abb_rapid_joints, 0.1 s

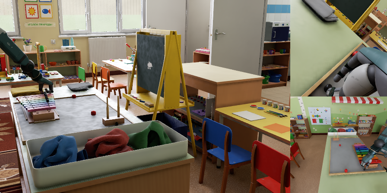R joints -89 27 113 2 12, 53 565 49, -14 2 -99, 18 98 0, 7, tips 15 31 125, 15 63 126, 7 43 74. Torso joints 471. Base. Camera 1766 -511 534, -62 74 -25, 76 64 0
MoveAbsJ [-89.4,27.3,112.7,2.3,12.3], vmax, fine, tool0;
g_MoveTo 7.2;
Set_thumb [15.0,30.8,124.7];
Set_index [15.2,62.5,125.6];
Set_middle [6.5,43.4,74.2];
Set_torso [470.8];
Set_base [0.0,0.0,0.0];

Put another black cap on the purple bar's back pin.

MoveAbsJ [-89.6,29.4,112.9,-0.1,12.4], vmax, fine, tool0;
g_MoveTo 6.9;
Set_thumb [14.8,30.5,124.6];
Set_index [14.9,62.7,125.7];
Set_middle [6.4,43.5,74.0];
